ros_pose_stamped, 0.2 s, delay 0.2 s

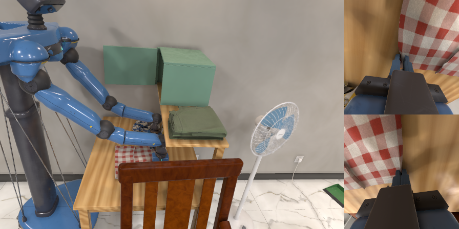R 636 -149 13, -6 0 -100, 100 6 -6, 5. L 607 93 13, -6 -1 -100, -98 -20 6, 13. Base. Camera 528 -1119 932, 14 87 -47, 99 -10 10
right_pose: {position: {x: 0.6362, y: -0.1486, z: 0.0133}, orientation: {x: -0.686, y: -0.727, z: 0.020, w: 0.021}}
right_gripper: {position: 0.0051}
left_pose: {position: {x: 0.6073, y: 0.0933, z: 0.0131}, orientation: {x: 0.774, y: -0.632, z: -0.020, w: 0.025}}
left_gripper: {position: 0.0128}
base: {forward: 0.0000, left: 0.0000, turn_left: 0.000}

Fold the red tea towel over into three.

right_pose: {position: {x: 0.6312, y: -0.1490, z: 0.0099}, orientation: {x: -0.686, y: -0.727, z: 0.026, w: 0.024}}
right_gripper: {position: 0.0001}
left_pose: {position: {x: 0.6034, y: 0.0917, z: 0.0117}, orientation: {x: 0.774, y: -0.632, z: -0.020, w: 0.026}}
left_gripper: {position: 0.0070}
base: {forward: 0.0001, left: -0.0001, turn_left: 0.000}
